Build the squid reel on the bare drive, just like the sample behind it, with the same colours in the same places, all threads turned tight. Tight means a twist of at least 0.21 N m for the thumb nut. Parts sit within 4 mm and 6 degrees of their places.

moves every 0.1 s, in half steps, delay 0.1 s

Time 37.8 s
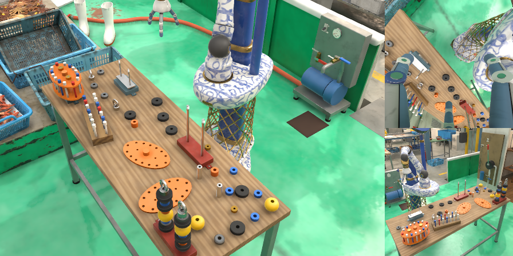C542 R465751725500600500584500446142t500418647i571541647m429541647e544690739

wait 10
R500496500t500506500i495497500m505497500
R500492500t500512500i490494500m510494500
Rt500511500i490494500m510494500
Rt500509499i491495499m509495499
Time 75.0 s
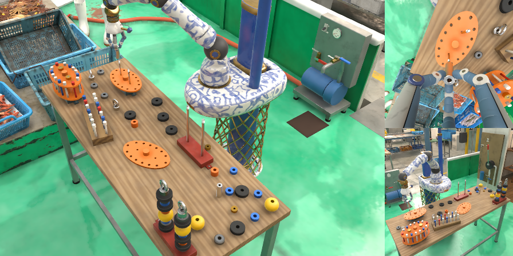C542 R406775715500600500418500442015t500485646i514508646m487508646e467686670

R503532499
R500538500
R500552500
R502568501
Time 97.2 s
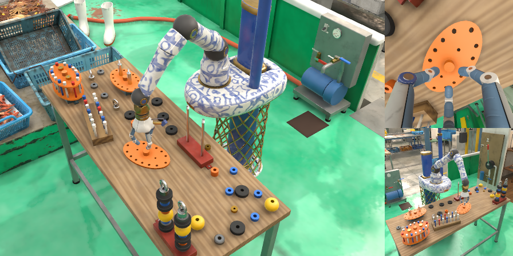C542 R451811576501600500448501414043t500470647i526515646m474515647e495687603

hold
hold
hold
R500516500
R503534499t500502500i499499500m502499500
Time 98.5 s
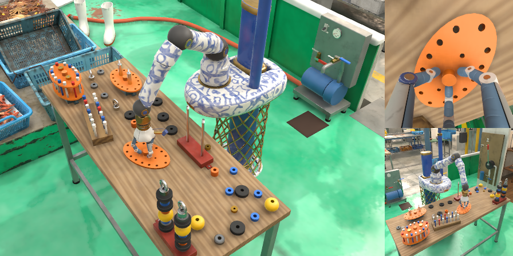C542 R451825576501600501448501415040t500472647i524514646m476514647e490696599

Rt500505500i496498500m504498500
Rt500506500m504498500
Rt500506500i496498500m504498500
Rt500505500i496498500m504498500
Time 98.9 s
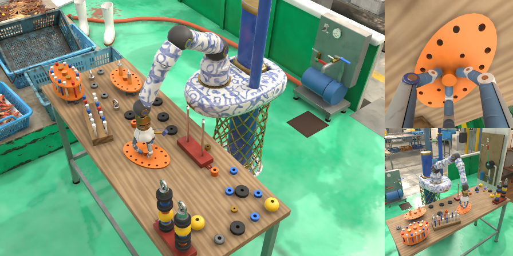C542 R451825576501600500448501415031t500477647i521512646m479512647e490696599

Rt500505500i496498500m504498500
Rt500500499i499499500m504497500
Rt500506497i494497497m506496497
Rt500514493i484491491m516491491
Rt500520490i477487486m522487485
Rt500516493i482489490m518490490
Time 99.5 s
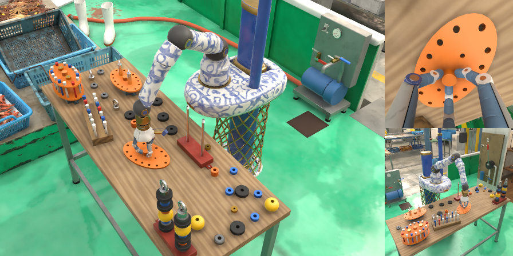C542 R451825576501600500448501415024t500480646i518511646m483510646e490696599

Ri482489490m518490490
hold
Ri481488489m518489489
hold
Rt500516492i480488488m519489488
Rt500517492m520488488
R500488500i479487488
R500470500t500518491i478487487m521488487
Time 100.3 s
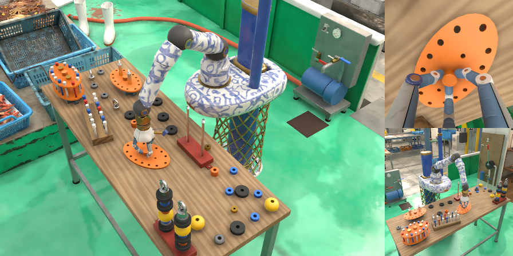C542 R451825576501600501448501415023t500481646i518511646m483510646e490696599

R499444508500502500500
R495422522i478486486m522487486e529448528
R488416543500504500500t500520489i475485484m524486484
R481428570500506500500
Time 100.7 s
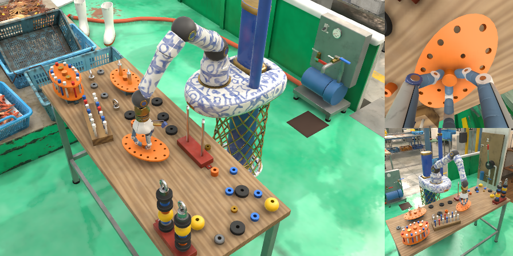C542 R450812579500600500447500415023t500482646i518511646m483510646e493689603

R472444590500508500500
R469454602500510500500
R471460603500510500500
R471464605501510498500
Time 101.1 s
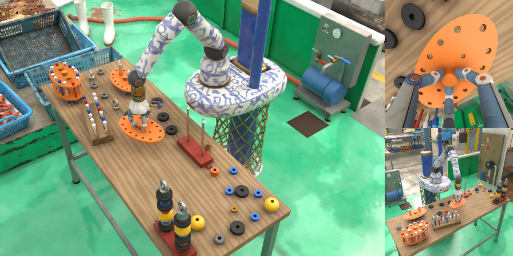C542 R445801597500600499442500419023t500482646i518511646m483510646e494678615

R471468605501508498500
R470470607502508501500
R471468605502510501500
R471468605503510499500e494488539
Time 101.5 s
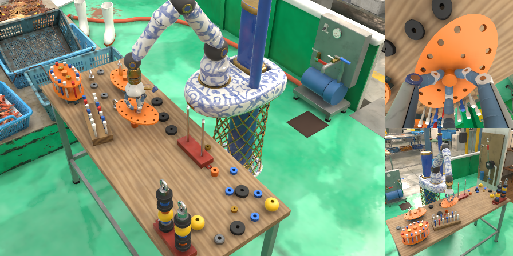C542 R439795619500600499437500422023t500482646i518511646m483510646e492672627

R469470604501510498500e491490535
R468472606500510500500
R470472607502510501500
R472474607502508501500
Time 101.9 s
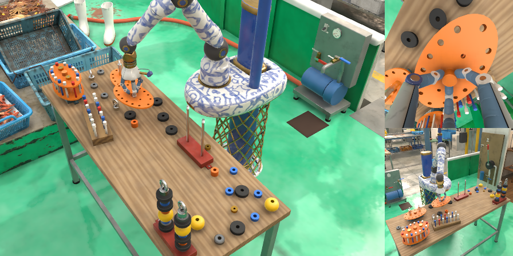C542 R433789641501600499431500427023t500482646i518511646m483510646e490670635

R470476607502508501500
R470478607502510501500
R470480607502510501500
R470482607500510500500
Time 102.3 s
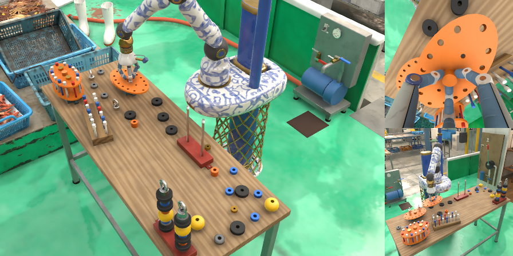C542 R427784663501600500427500432023t500482646i518511646m483510646e487670644

R470486607500510500500
R471488609502510501500
R471488609502508501500e461526536
R470490607502508501500
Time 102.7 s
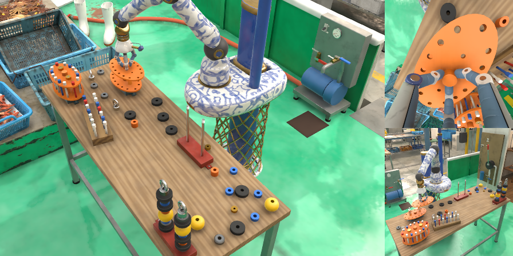C542 R420781686501600499422500437023t500482646i518511646m483510646e480673652

R473500593502508501500
R480516572500508500500
R489528545t500520490i475484484m525486484
R496532520
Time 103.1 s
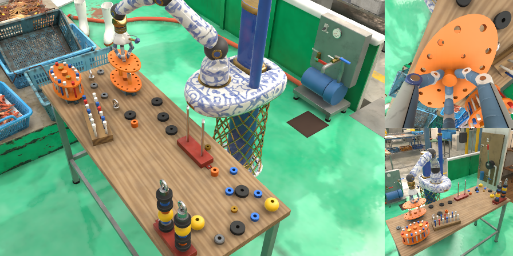C542 R415783704501600499419500442023t500482646i518511646m483510646e471680660

R500524504
R501512498
hold
hold
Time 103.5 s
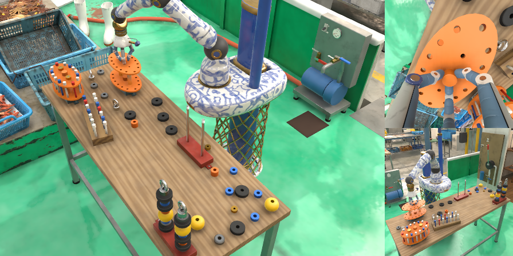C542 R415787705501600499419500442023t500482646i518511646m483510646e469683662

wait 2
R496498498
R492500499502500501500
R492504499
R494506498
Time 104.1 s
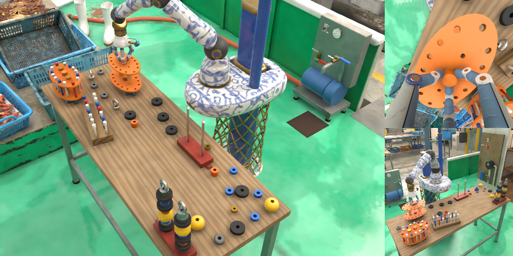C542 R414787705501600500419500442023t500482646i518511646m483510646e468683662

R498508499501502498500
R500508500
R500508500500500500500
R500508500
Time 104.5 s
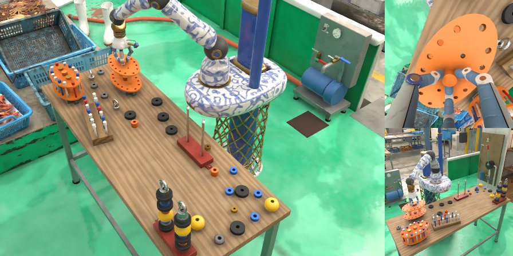C542 R414789705502600501418502443023t500482646i518511646m483510646e467684662

R500510500
R500510500
R502510501
R502510501
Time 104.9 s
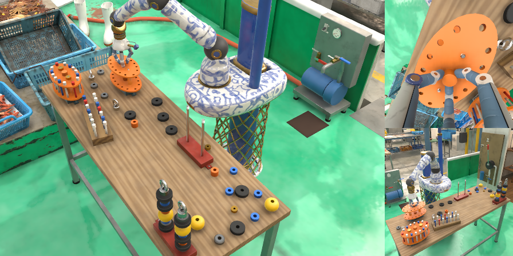C542 R413792705501600500418501442023t500482646i518511646m483510646e466685662

R500510500
R500508500
R500506500
hold
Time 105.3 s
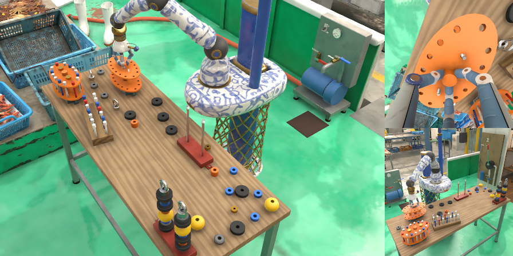C542 R413794705501600500418501442023t500482646i518511646m483510646e465686663

hold
Rt500515493i481487489m519489489
Rt500505498i493495497m507496497
Rt500499500i501500500m499500500
Rt500499500i501501500m499501500
Rt500499500i501501500m499501500
Rt500498500i501501500m499501500
Rt500494500i505503500m495503500
Rt500493500i505503500
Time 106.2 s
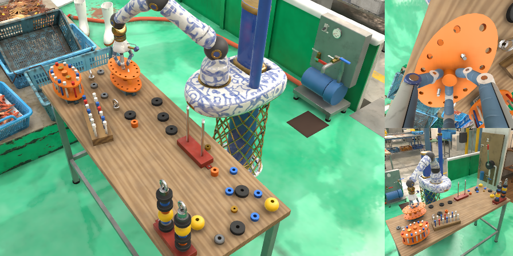C542 R413794705501600500418501442028t500479647i520512646m481511646e465686663

Ri504502500
Ri501500500m498501500
hold
hold
R500482500
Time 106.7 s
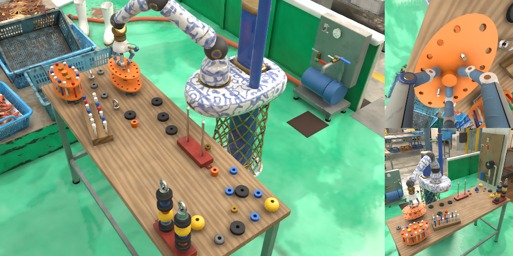C542 R414794705501600500418501442040t500472647i525514646m476514646e465686663

R501460498t500502500i498499500m501499500
R508436486t500503499i497499499m503498499
R517426470499500502500t500508498i491495497m509494497
R531440442498500504500t500501500i499499500m501499500
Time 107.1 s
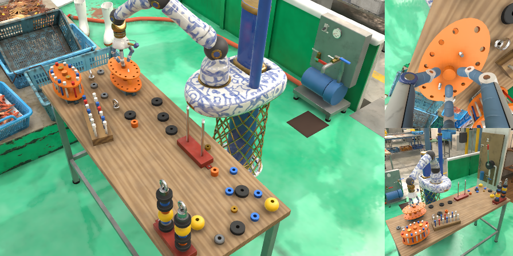C542 R414787704501600500418501442037t500474646i523513646m477514646e469683661

R546466417497500503500t500505499i494497498m506497498e562450457
R552482405497500503500t500497501i504502502m496502502
R553486401497500503500t500497501
R554486404497500503500
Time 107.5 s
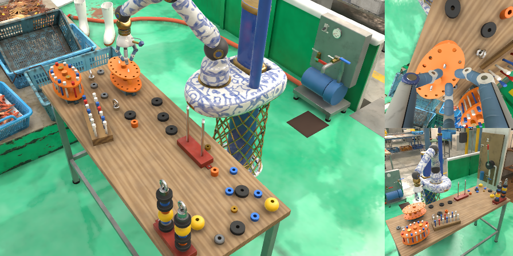C542 R422778688498600499418498442027t500478645i518511645m482511645e482672654

R555484402497500503500
R557484402m499501500
R556484404497500501500
R557484407497500503500
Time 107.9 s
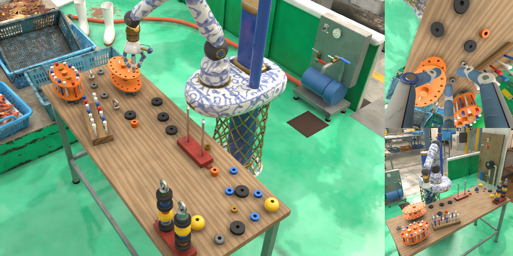C542 R434775668495600498419495442035t500474647i522513647m478513647e498664649

R562482407
R563480407497500501500
R563480407
R564480410
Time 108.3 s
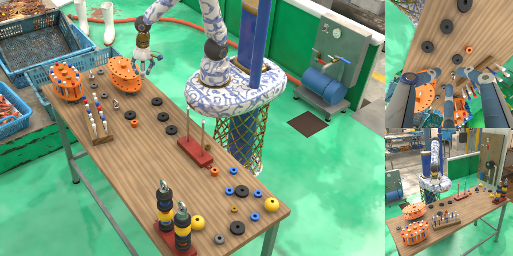C542 R446772649493600497419492442036t500474647i523513647m478513647e514659652

R568478412
R572476413497500497500
R571476415
R572478418
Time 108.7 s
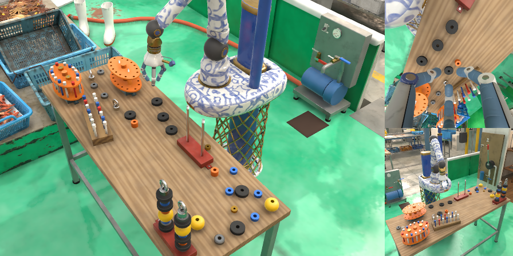C542 R460768631492600497419492442036t500474647i523513647m478513647e525658659

R574478418
R579476421
R582476424
R585480428
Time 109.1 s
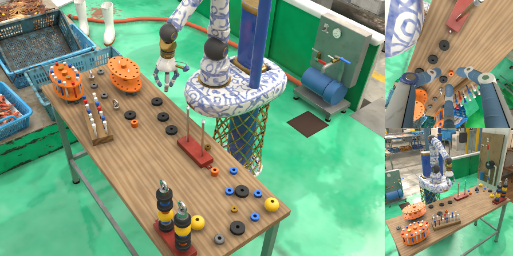C542 R475763614492600497419491443036t500474647i523513647m478513647e530658663

R588484431
R593488435
R598492439
R600498443
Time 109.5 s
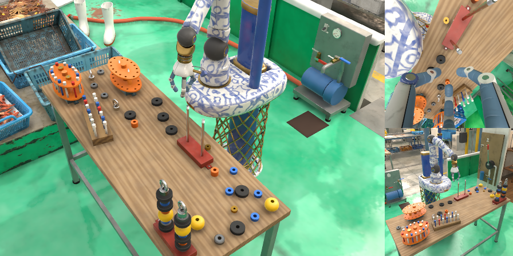C542 R493759600491600496419491443036t500474647i523513647m478513647e533658664

R599506446498500495500
R596520454
R585538464
R558554477
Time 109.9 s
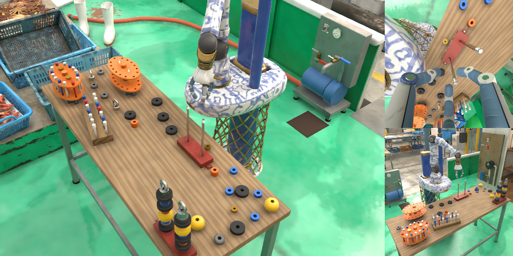C542 R513761589492600496418491443036t500474647i523513647m478513647e532658660

R529566488
R509568495
R501566498
R500564500500500500500
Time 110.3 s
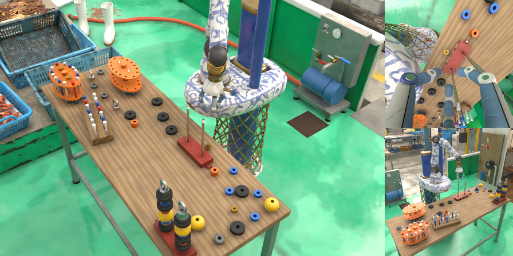C542 R521773586493600496419492443036t500474647i523513647m478513647e529658650

R499564502
R500564500
R499564502
R500564500
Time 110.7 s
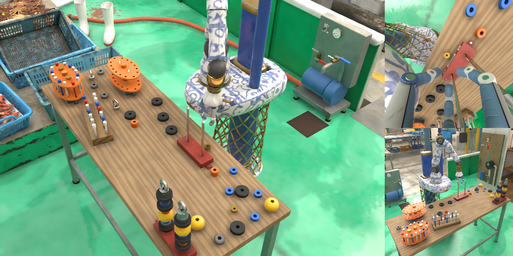C542 R521787586493600496419492442036t500474647i523513647m478513647e525660637

R499564502
R499564502
R499564502
R500564500
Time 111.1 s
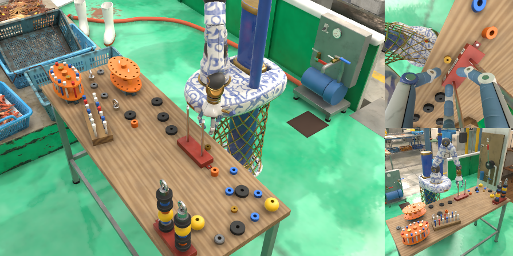C542 R521801586493600496419492442036t500474647i523513647m478513647e523665623

R500562500
R498554499499500502500
R497544501
R499526502
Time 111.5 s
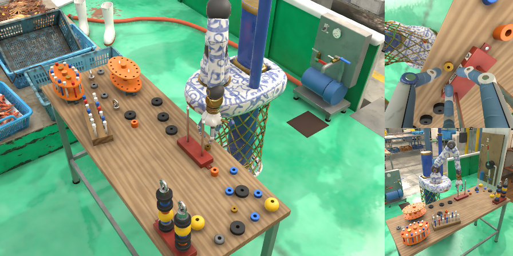C542 R521814586493600496419492442036t500474647i523513647m478513647e527673609

hold
R500500500
hold
hold
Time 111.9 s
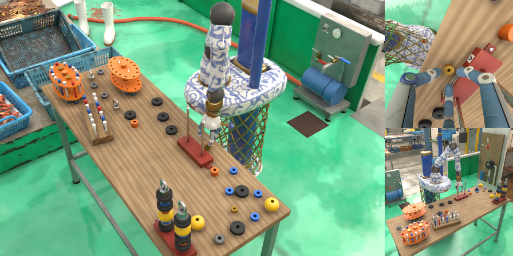C542 R521817586493600496419492442036t500474647i523513647m478513647e529675605

R497512501503500497500
R496524500506500492500t500501500i499500500m501499500
R496532498504500491500
R498532499502500494500
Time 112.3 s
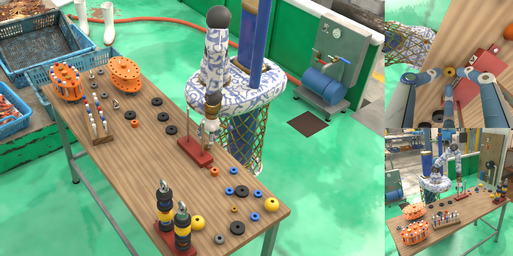C542 R521820586496600498418496442035t500475647i522513647m478513647e526678603

R500530500
R500526500
R498516499
hold
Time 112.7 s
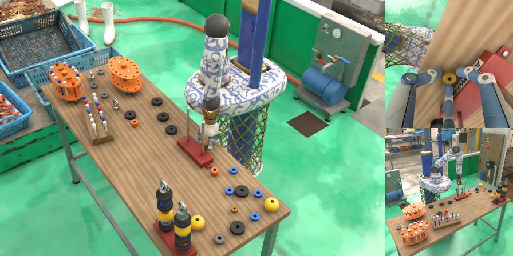C542 R521826586498600499418498442034t500475647i522513647m478512647e524683597

hold
Rt500503500i498499500m502499500
Rt500505500i496497500m504498500
Rt500505500m504498500
Rt500505500i496497500m504498500
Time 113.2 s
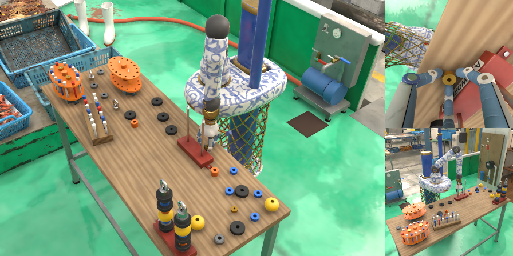C542 R521827586498600499418498442030t500478647i520512647m480511647e525684597

Rt500505500i496498500m505497500
Rt500502499i498499499m503498499
Rt500505497i492496496m508496496
Rt500509495i487493493m513493493
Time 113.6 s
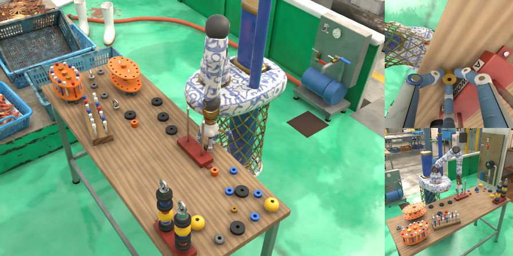C542 R521826586498600499418497442024t500481647i518510647m482510647e525684597

Rt500511495i486492493m514492492
Rm513492493
hold
hold
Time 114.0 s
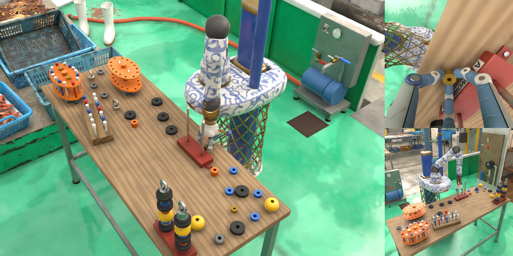C542 R521827586498600499418498442022t500482646i518509646m484510646e525684597

R502480501
R502458501
R502430501501500498500
R500410500
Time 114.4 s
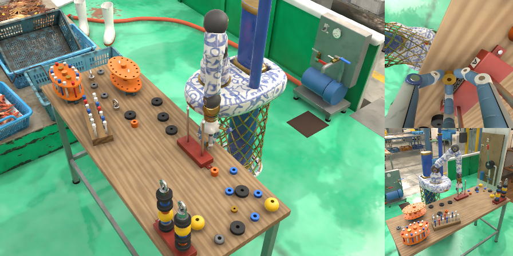C542 R521821586498600499418497442022t500482646i517509646m484510646e523680600

R500394500
R501388498
R501386498
R501386498501500498500
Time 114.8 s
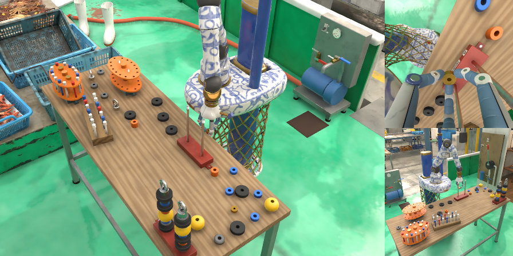C542 R521799586497600499418497442022t500482646i517509646m484510646e517667621

R501388498
R501388498
R498388499501498498500
R490390502501496498500
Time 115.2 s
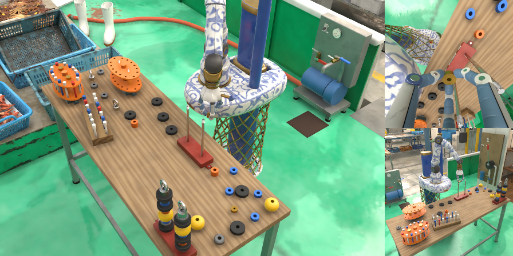C542 R520776586497600499418497442022t500482646i517509646m484510646e525659644

R461410514500488496500
R430434527500478496500
R409464540502470496500i486494494m512491494
R403486550503468499500
